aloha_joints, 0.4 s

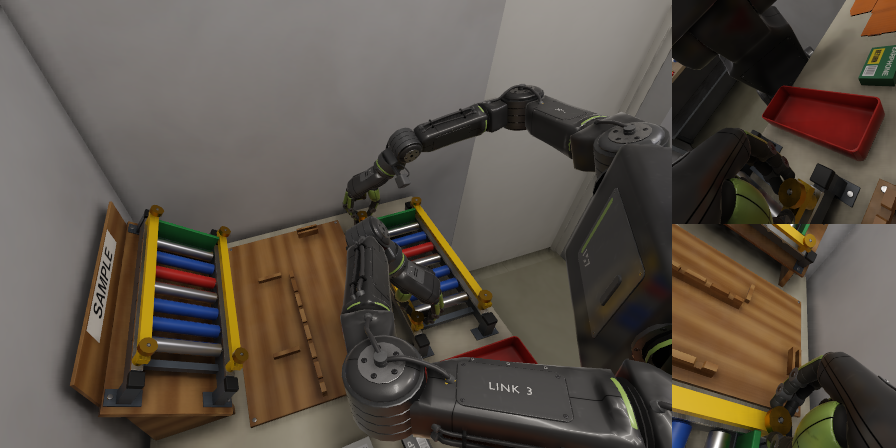R joints 66 64 -78 100 65 -48 23, 530 -295 94, 0 0 -100, 95 33 0, 19, tips 13 30 124, 24 64 126, 7 64 125, -10 40 61, -21 39 56. L joints 82 8 -98 82 119 -88 -105, 342 -24 93, 0 0 -100, 100 6 0, 20, tips 6 -31 121, 22 -70 126, 7 -63 124, -10 -43 56, -22 -42 51. Torso joints 463. Base. Camera 329 420 782, 26 -67 -70, -95 -31 -6
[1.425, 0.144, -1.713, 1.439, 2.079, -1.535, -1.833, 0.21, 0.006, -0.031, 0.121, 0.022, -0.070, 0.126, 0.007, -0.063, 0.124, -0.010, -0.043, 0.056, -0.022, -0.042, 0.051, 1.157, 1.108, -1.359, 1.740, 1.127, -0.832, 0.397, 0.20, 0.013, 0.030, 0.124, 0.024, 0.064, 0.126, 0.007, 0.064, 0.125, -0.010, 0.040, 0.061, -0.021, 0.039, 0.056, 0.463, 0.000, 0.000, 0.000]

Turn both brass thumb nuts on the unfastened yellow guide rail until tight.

[1.426, 0.149, -1.715, 1.441, 2.075, -1.539, -1.833, 0.19, 0.007, -0.031, 0.122, 0.022, -0.069, 0.125, 0.007, -0.060, 0.123, -0.010, -0.042, 0.056, -0.021, -0.041, 0.052, 1.146, 1.062, -1.361, 1.840, 0.793, -1.066, 0.998, 0.03, 0.021, 0.059, 0.112, 0.021, 0.047, 0.120, 0.005, 0.048, 0.117, -0.010, 0.040, 0.058, -0.021, 0.040, 0.052, 0.463, 0.000, 0.000, 0.000]
